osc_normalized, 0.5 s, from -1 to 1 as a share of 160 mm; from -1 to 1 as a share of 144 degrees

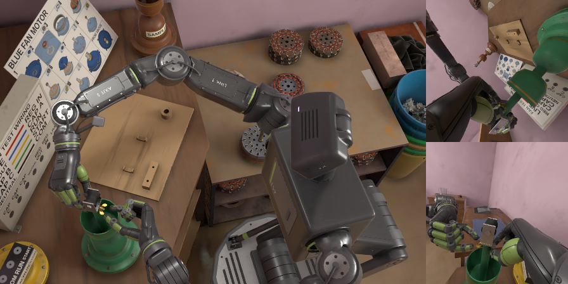R 577 -82 306, -25 57 -79, 52 76 38, 2, tips 15 34 124, 16 58 125, 7 44 71, -10 40 63, -21 40 56. L 522 -47 299, 81 -58 -1, 56 78 27, 3, tips 15 -33 124, 16 -60 125, 7 -43 74, -10 -41 66, -22 -40 59. Base. Camera 436 454 1433, -15 -48 -86, -97 26 3

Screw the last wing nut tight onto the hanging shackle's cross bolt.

[0.000, 0.002, 0.004, 0.000, 0.000, 0.000, 0.99, 0.006, -0.001, 0.003, 0.000, 0.000, 0.000, 0.001, 0.001, -0.026, 0.001, 0.006, -0.023, -0.004, 0.004, -0.018, 0.000, 0.000, 0.000, 0.000, 0.000, 0.000, 0.92, 0.000, 0.000, 0.000, 0.000, 0.000, 0.000, 0.000, 0.000, 0.000, 0.000, 0.000, 0.000, 0.000, 0.000, 0.000, 0.000, 0.000, 0.000]
